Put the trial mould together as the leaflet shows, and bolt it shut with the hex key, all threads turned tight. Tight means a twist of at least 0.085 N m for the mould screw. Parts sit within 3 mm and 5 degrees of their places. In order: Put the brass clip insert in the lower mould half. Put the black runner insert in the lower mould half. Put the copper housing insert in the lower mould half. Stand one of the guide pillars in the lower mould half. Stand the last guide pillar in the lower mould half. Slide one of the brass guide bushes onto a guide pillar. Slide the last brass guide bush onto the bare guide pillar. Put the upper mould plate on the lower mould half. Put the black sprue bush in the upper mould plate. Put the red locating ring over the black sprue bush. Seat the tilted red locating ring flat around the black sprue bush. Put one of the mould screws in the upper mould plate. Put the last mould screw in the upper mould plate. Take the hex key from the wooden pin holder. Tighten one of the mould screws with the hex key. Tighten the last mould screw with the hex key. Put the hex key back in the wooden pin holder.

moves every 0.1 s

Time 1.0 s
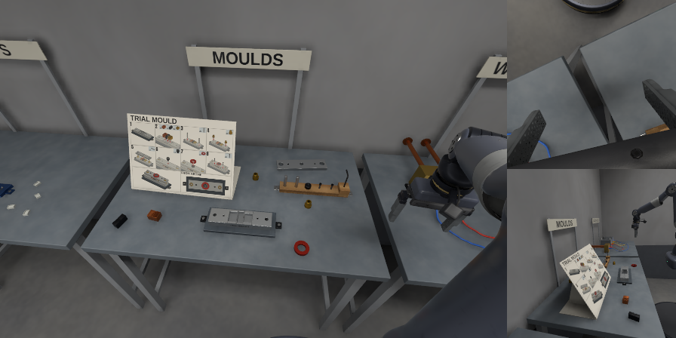C544 R601625333500600500403500524110e558529271

hold
R500497500
R500490500e500491500
R500481499e500482500
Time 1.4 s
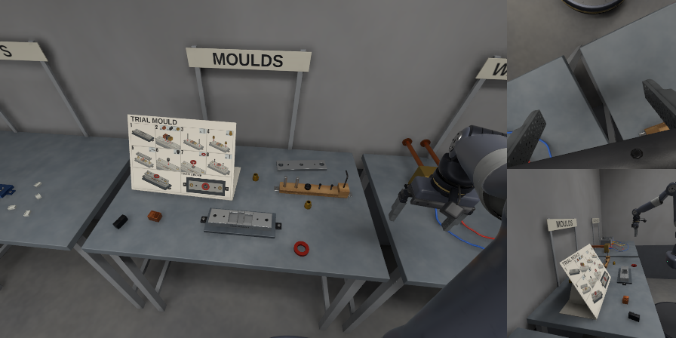C544 R601624333500600500403500524110e558530271

R500476499e500477499
R500476499e500478499
R500479500e500479500
R500486500e501481502
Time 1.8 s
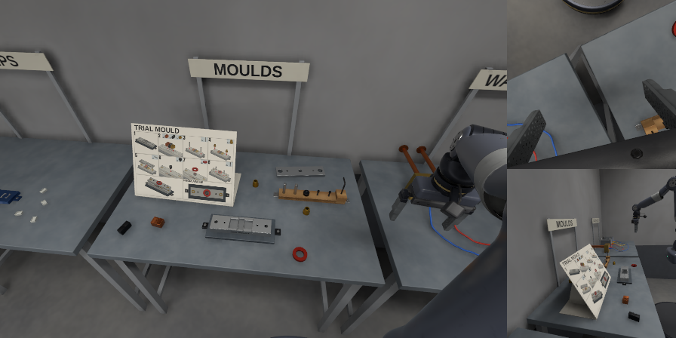C544 R601624333500600500403500524110e558530270

R500494499
hold
hold
R500498500
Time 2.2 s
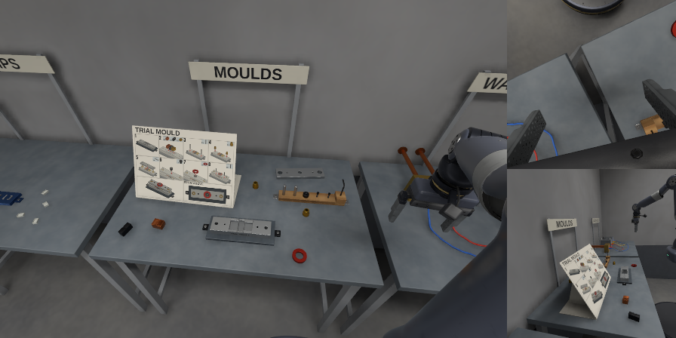C544 R601625333500600500403500524110e558529271

hold
B501501500
B507507500
B517517500
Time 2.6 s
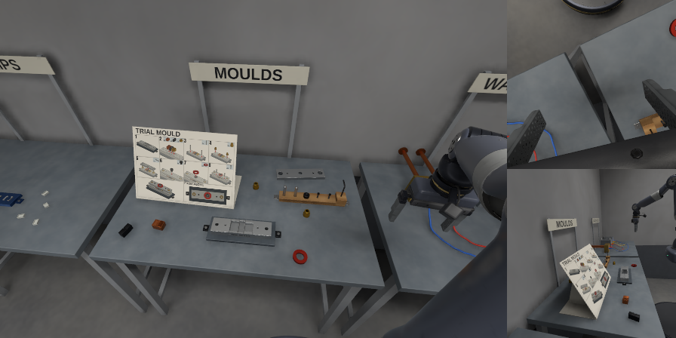C543 R601625334500600500403500524110e558529271

B528527500
B536535500
B540540500
B539540500
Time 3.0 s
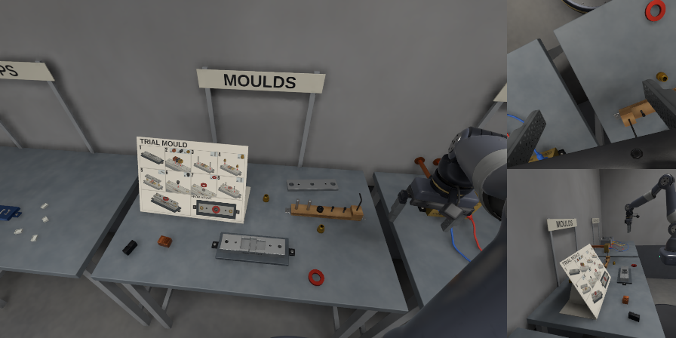C544 R601625333500600500403500524110e560529268

B536537500
B530530501
B521520501
B510509500
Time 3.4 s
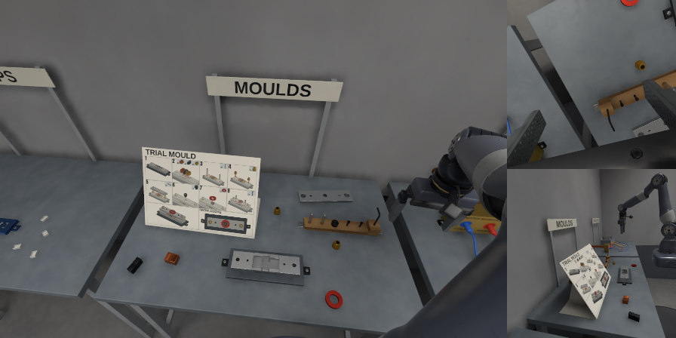C544 R601625333500600500403500524110e559529269

hold
hold
hold
hold
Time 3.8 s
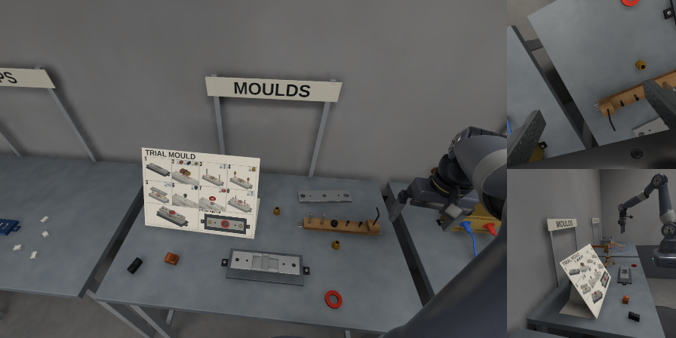C544 R601625333500600500403500524110e558529271

hold
hold
R499489500500496500460
R497476502500492500460
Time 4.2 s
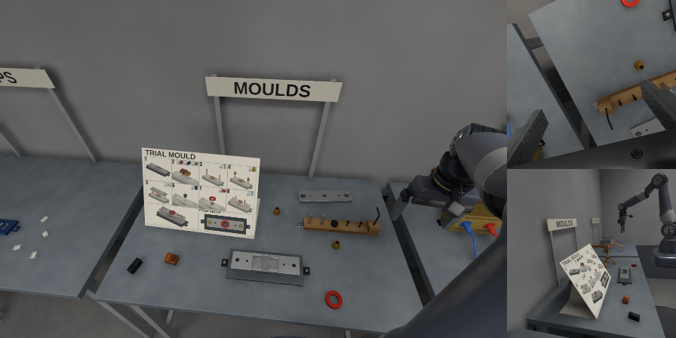C544 R601621334500600500402500520100e558529270

R490464506500488500460
R482459510500485500460
R475459515500484500500
R469463520500483500500
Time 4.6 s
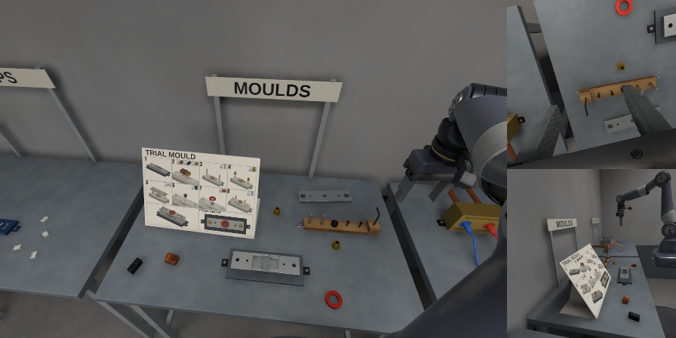C544 R592604339501600500400501498064e554527267

R464469523500483500500
R462474524500483501500
R461478525500483501500
R459481527500483500500
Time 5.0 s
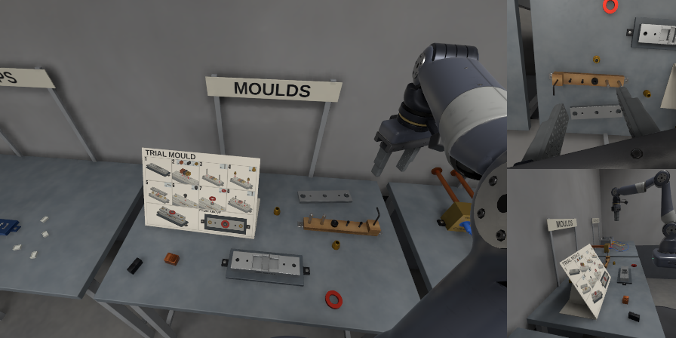C544 R576593350501600500404501472056e551528269

R458484527500483500500
R458486527500483501500
R458488527500484501500
R456490528500483501500
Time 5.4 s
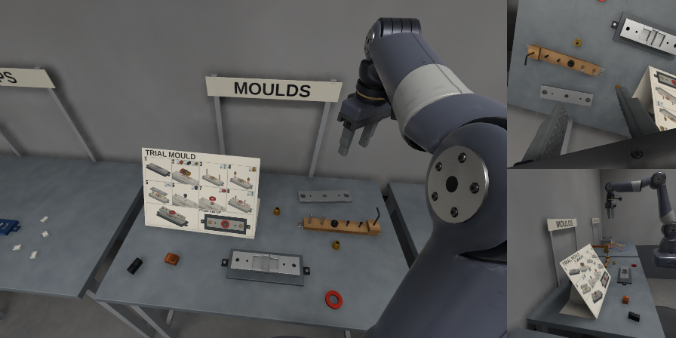C544 R557587363500600499414500449056e548530277

R456492528500483500500
R457494527501483500500
R456496528501483501500
R456497528500483501500
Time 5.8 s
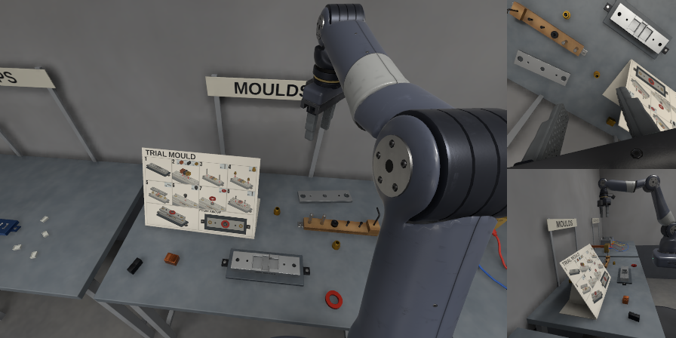C544 R538585375500600500430500428056e542534289

R456499528500483500500
R456501528500483500500
R457504527500483501500
R459507526501484501500
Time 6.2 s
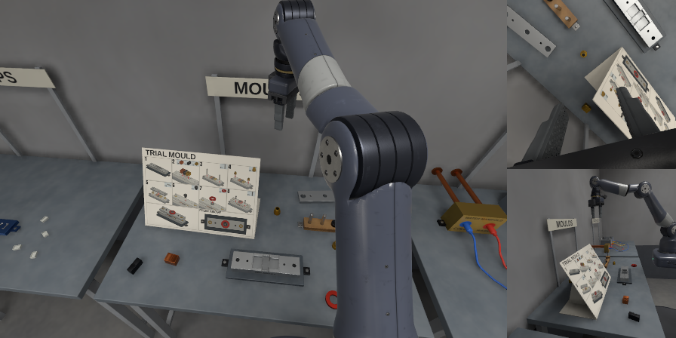C544 R518586388500600499451500413056e534545305

R465510522501486501500
R474511516500489500500
R487510508500493500500
R495508503501496501500
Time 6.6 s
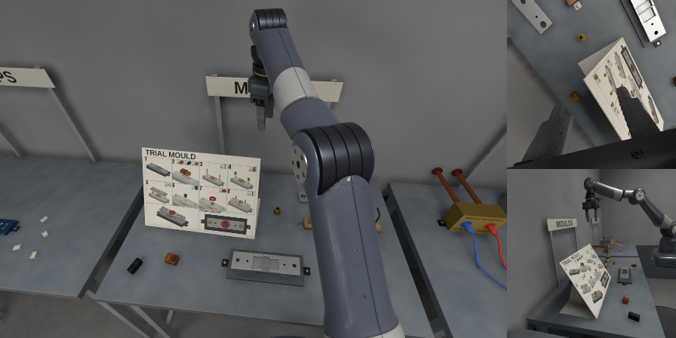C544 R509591394501600500464500407056e528555315

hold
R501500499500500500500
hold
hold
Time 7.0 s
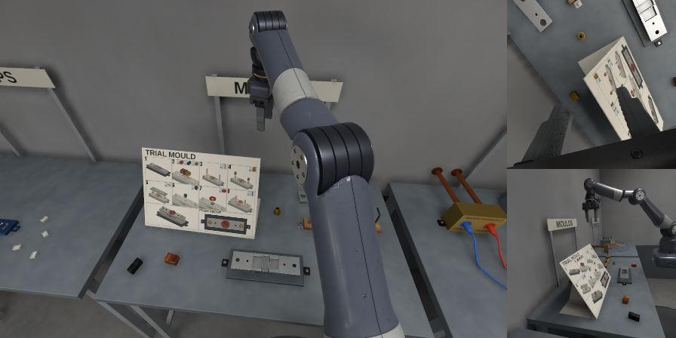C544 R509592394500600500464500407056e527555315

R501499498
hold
R502498497
hold
R502498497
hold
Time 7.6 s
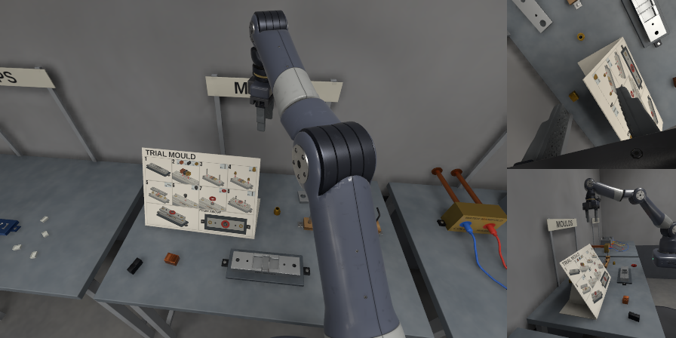C544 R509592394500600500464500407056e528555314

hold
hold
R505505497500508500500
R510513495500517500500
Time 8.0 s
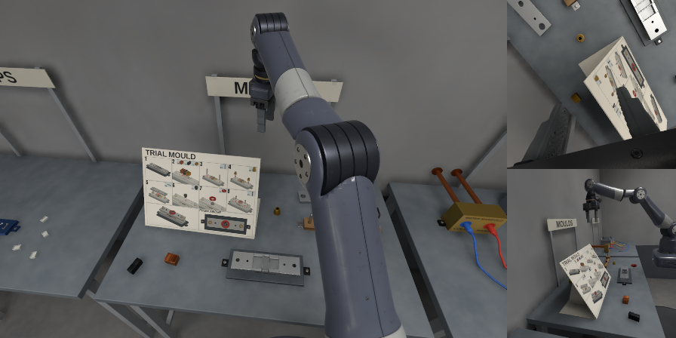C544 R510593393500600500457500410056e528554313

R514519494500525500500
R516522493501530500500
R516524493501532500500
R517524493500533500500
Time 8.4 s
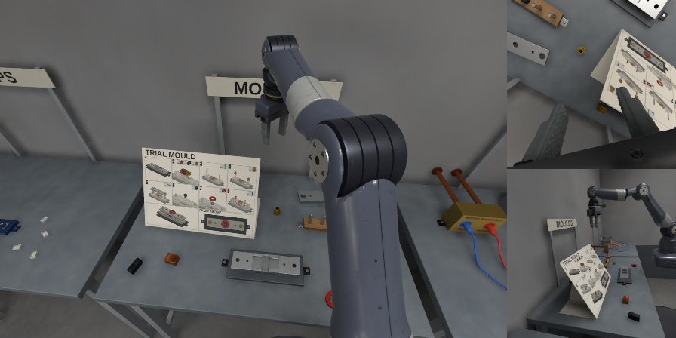C544 R516604391500600500422500438056e532548308

R517524493500533500500
R517524493500532500500
R517524492500533500500
R517524493500532500500
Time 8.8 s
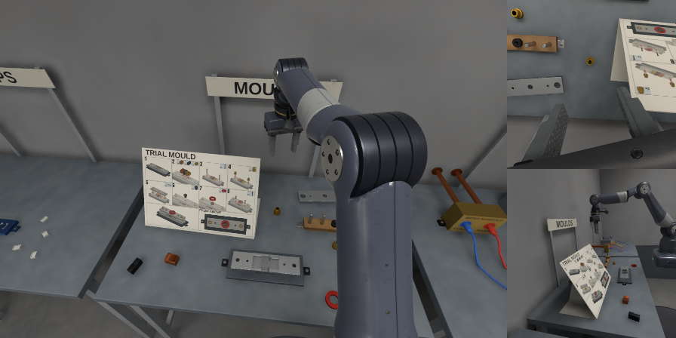C544 R523615388500600500402500482056e535545306

R514519494500527500500
R511514495500520500500
R506507497501511500500
hold
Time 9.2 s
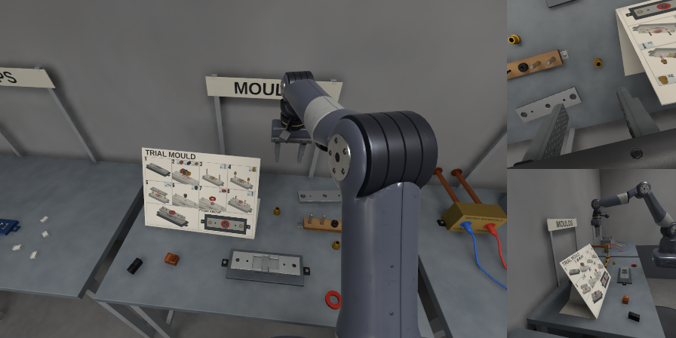C544 R527620387500600500400500508056e537545305

R500498499500500500500
R500499499
hold
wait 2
B501503500
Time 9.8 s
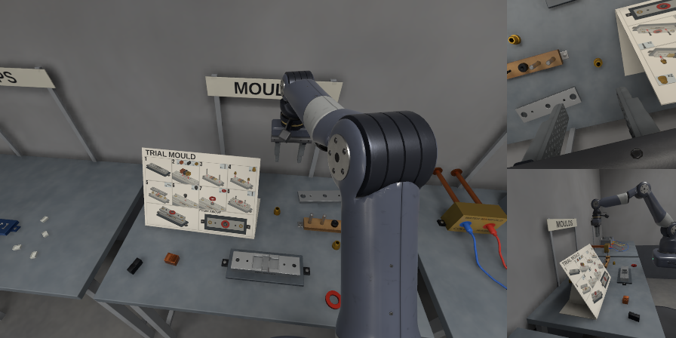C544 R527620387500600500400500507056e537545305

B506511500
B513522500
B520534500
B525543500
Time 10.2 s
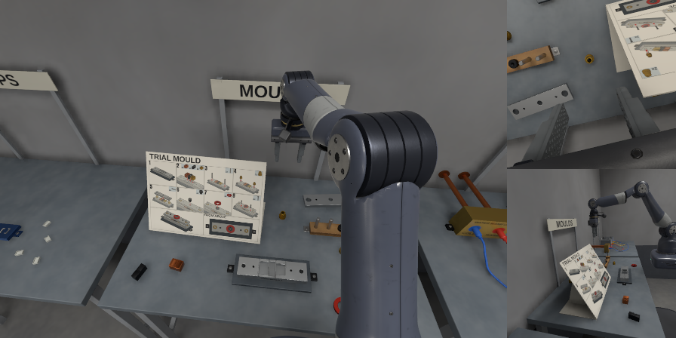C544 R527620387500600500400500507056e536545305

R499500500 B528549499
B530553499
B530554500
B529552500
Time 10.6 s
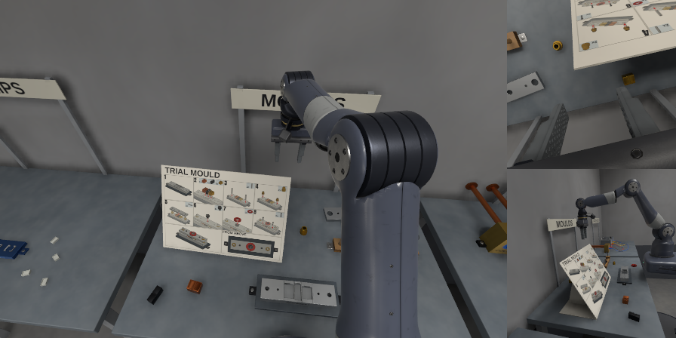C544 R527620387500600500400500507056e537545305

B527546500
B522537500
B516529500
B509517500
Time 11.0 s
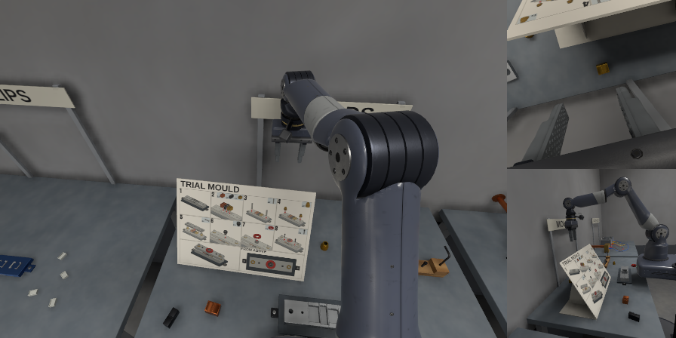C544 R527620387500600500400500507056e537544304

hold
hold
hold
hold
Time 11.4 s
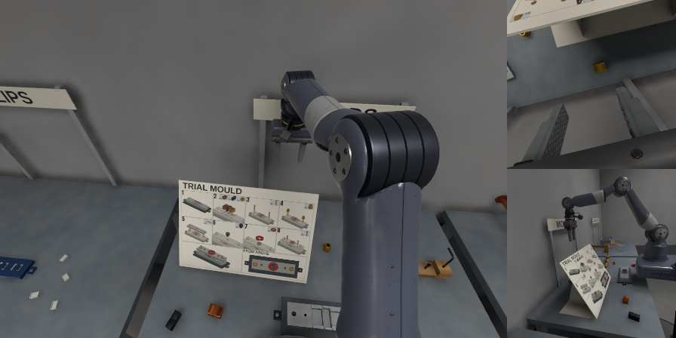C544 R527620387500600500400500507056e537544305

hold
hold
hold
R500510502
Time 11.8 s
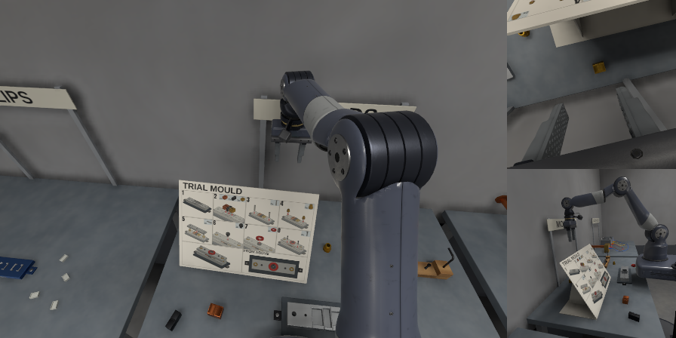C544 R527620387500600500400500507056e537545305

R500523506
R499535509
R499541509
R498544509
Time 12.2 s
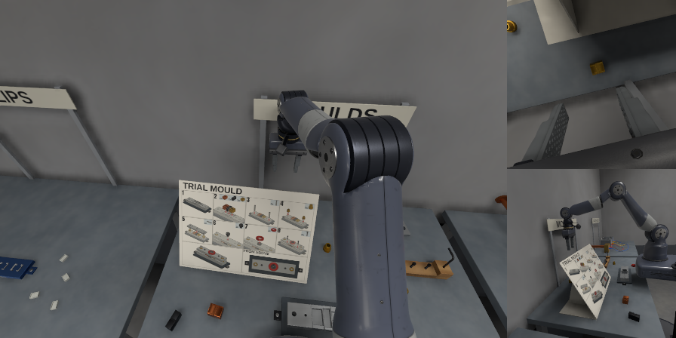C544 R526636391500600499400500507056e536550311

R498544508
R498544507
R498545506
R499545505
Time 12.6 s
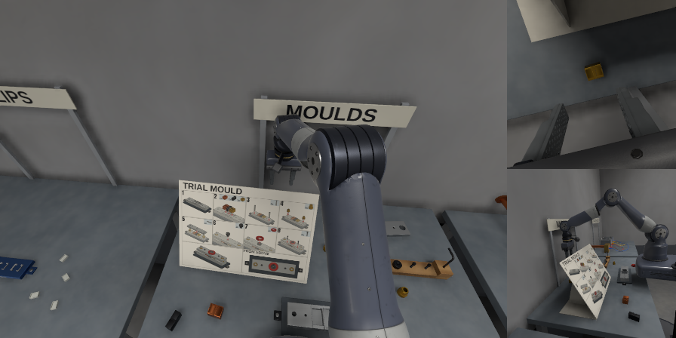C544 R525656395500600499400500507056e534559319

R499545504
R499545502
R500544501
R500540501
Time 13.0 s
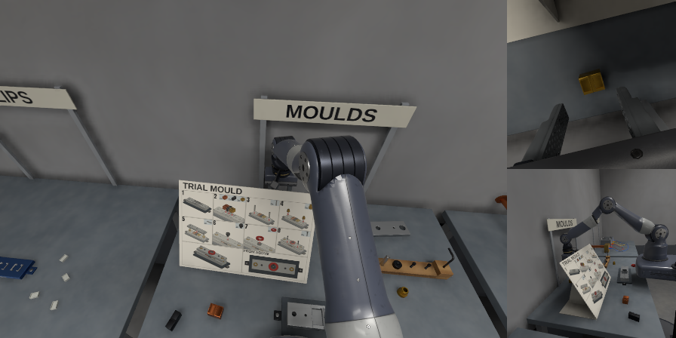C544 R525676396500600499400500507056e533569326

R500533501
R500521499
R501511499
R501505499
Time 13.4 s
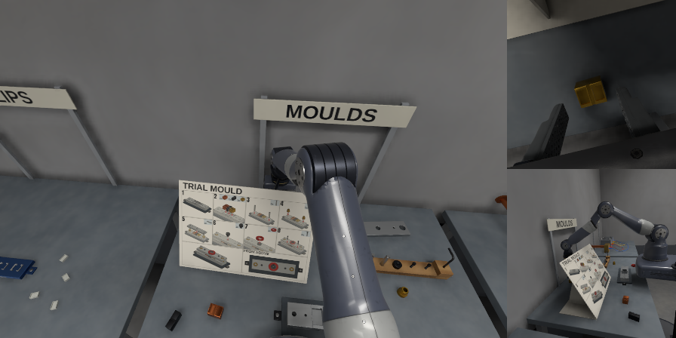C544 R524685397500600500400500507056e533575330

hold
hold
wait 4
R500498500
hold
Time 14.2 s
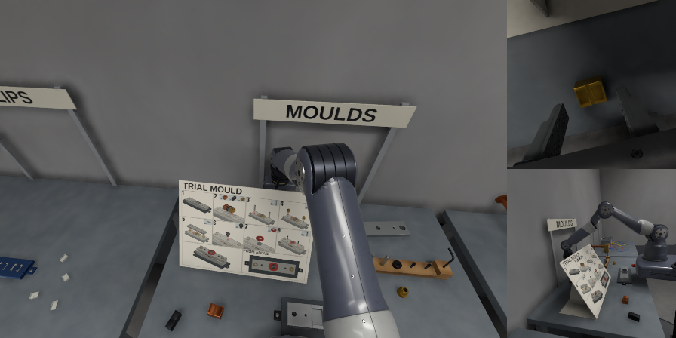C544 R524685397500600500400500507056e533576330

hold
R501499498
R501501498
R501507498
R502515498500499500500
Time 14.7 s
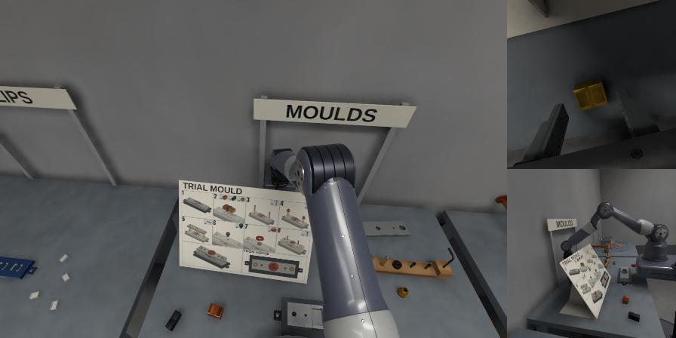C544 R524687397500600500400500507056e533576330

R502517498
R501515498
R500507499
hold
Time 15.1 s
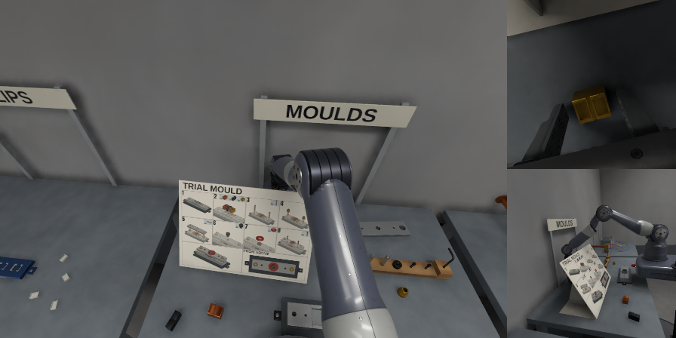C544 R525693397500600500400500506056e533580332

hold
R501499499500500500460
R501499499500500500460
R501499499500500500460
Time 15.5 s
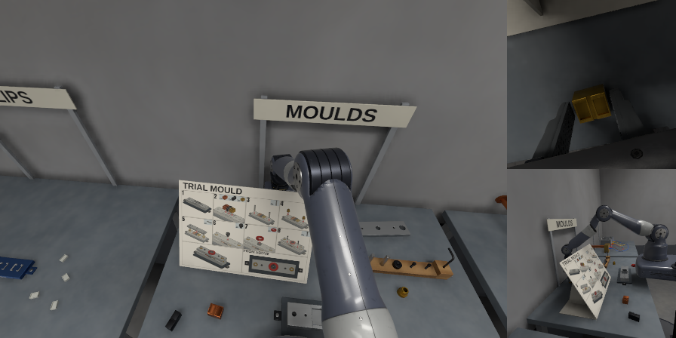C544 R525693397500600500400500506037e532580332

R501499499500500500460
R501499499500500500466
hold
R502493499500499500500
R505483499500496500500
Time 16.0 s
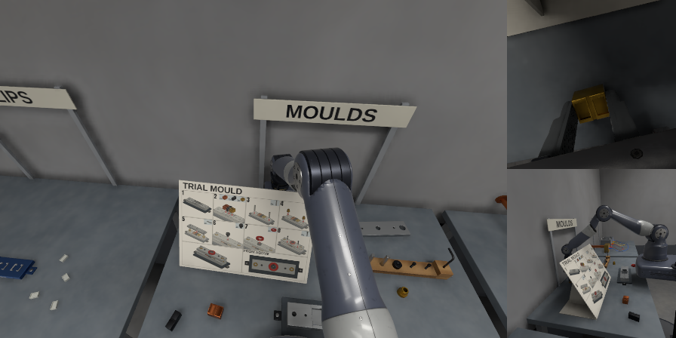C544 R525692397500600499400500506033e533580332

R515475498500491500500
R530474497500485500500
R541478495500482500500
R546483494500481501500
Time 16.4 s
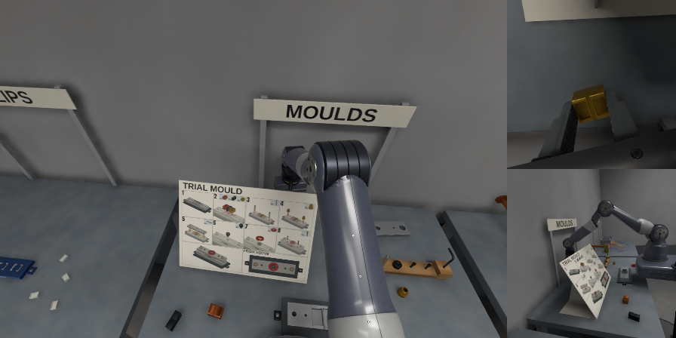C544 R536682396500600499401500486033e539572329

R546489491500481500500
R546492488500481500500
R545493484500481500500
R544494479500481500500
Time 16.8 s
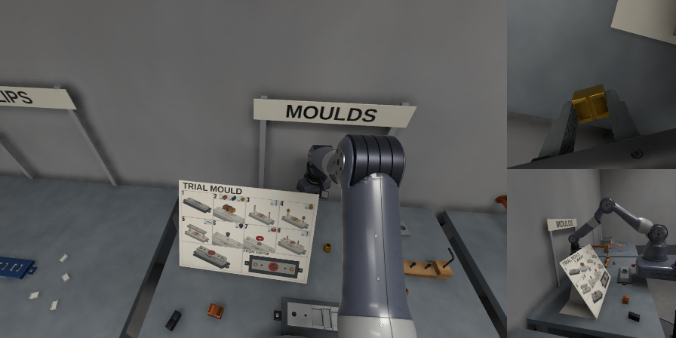C544 R556679391500600499409500458033e550567325

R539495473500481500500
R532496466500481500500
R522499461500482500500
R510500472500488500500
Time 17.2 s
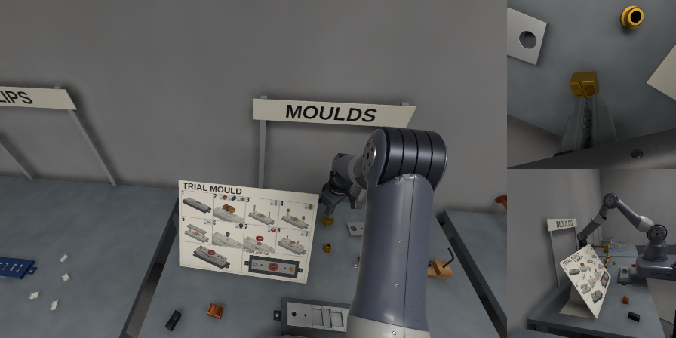C544 R570678377500600500424500435001e557559319

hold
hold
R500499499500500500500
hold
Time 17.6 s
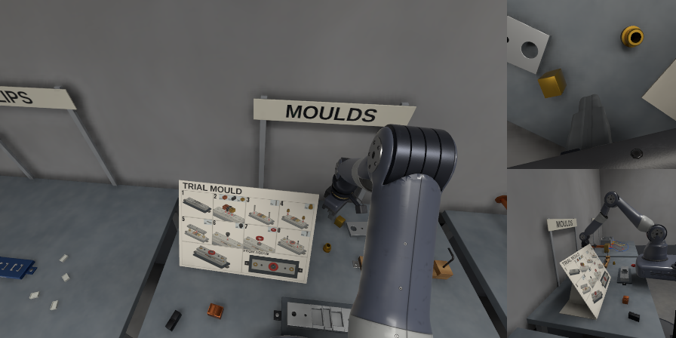C544 R570678375500600500427500431000e558558318

hold
hold
R508501502500500500540
R516503505500500500540
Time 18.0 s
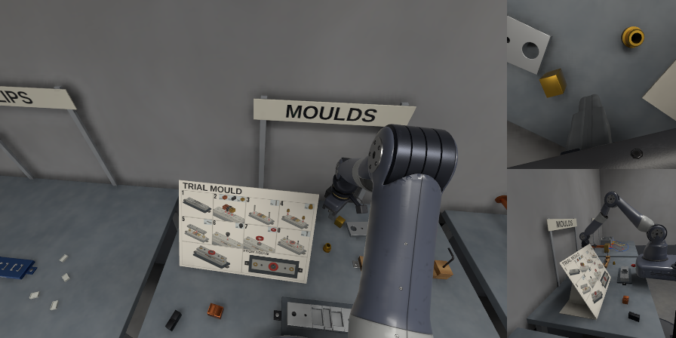C544 R571678375500600500427500431001e559558318

R521507506500501500540
R521510506501501500540
R516512504500500500537
R510510502
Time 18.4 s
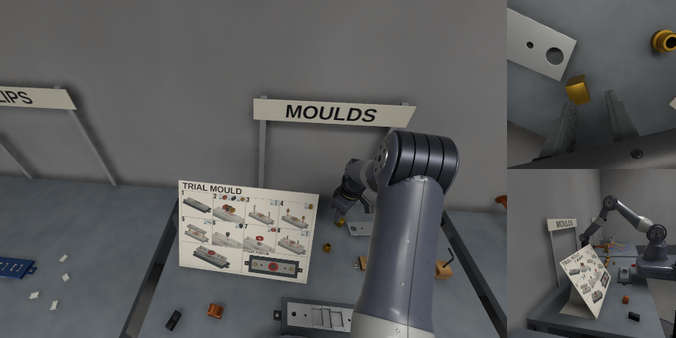C544 R579682378500600500427499432037e563563321

R504507501
R501504500
hold
hold
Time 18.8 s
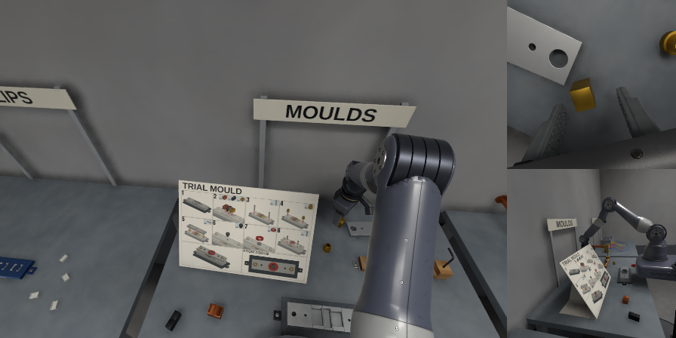C544 R581685378500600499427499432056e564565322

hold
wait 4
R499505498501501500500
R499510498
R499513498500502500500
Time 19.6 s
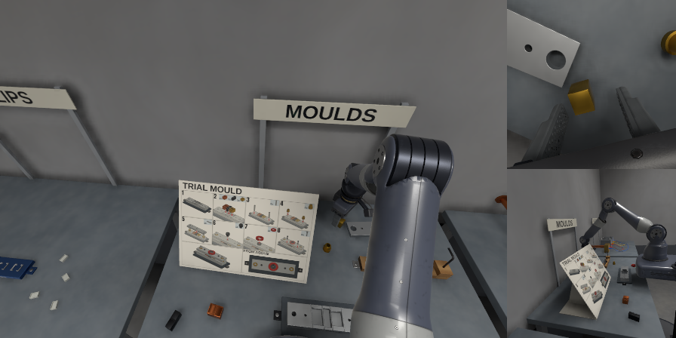C544 R580687378500600500426500433056e564566323

R500512499
R498508497
R497501496
R495495495
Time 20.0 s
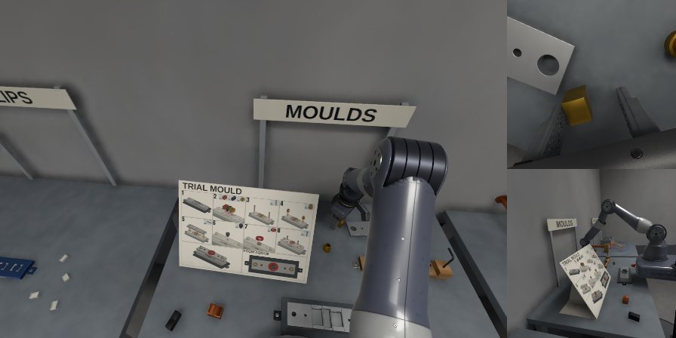C544 R579690377500600500425500434056e564568324

R495493494
R494493493
R493494492
R493496493
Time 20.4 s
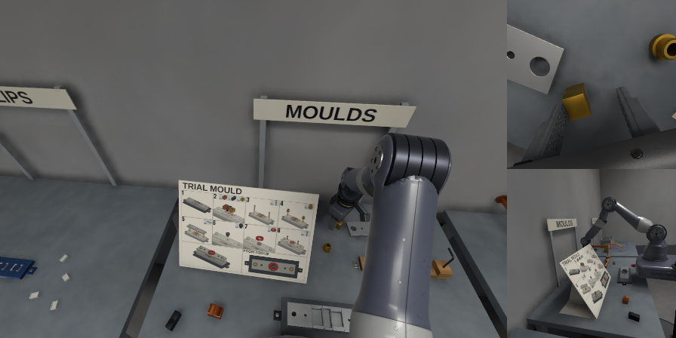C544 R577688375500600500425500434056e562565322

R493498492
R493498493
R493498493
hold
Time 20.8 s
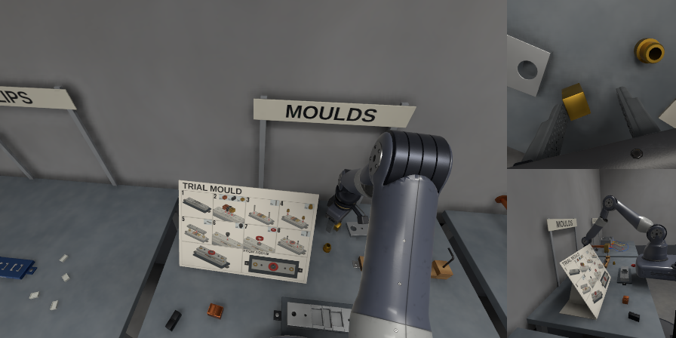C544 R574687372500600500425500434056e561563321

hold
R500500499
hold
hold
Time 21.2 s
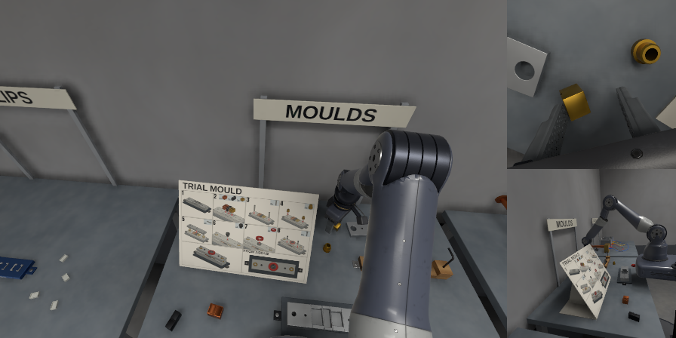C544 R574687372500600500425500434056e561562321

hold
hold
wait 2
R498498497
R496498496
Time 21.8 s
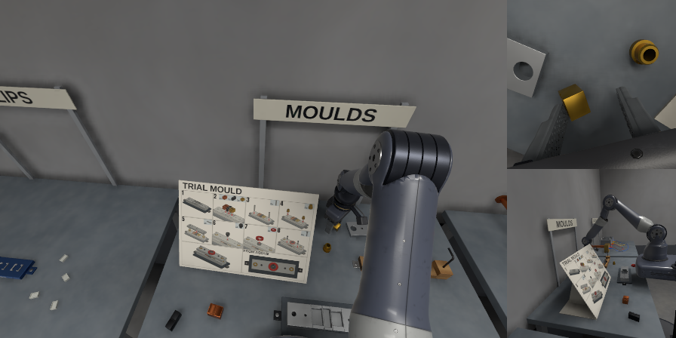C544 R573687371500600500425500434056e560562321

R495498494
R494498493
R493499493
R494499494
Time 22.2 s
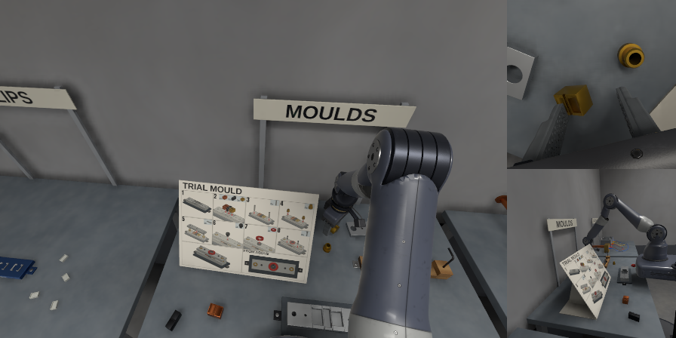C544 R570687369500600500425500434056e559561320

R497497496
R501495499
R507496505
R511497509
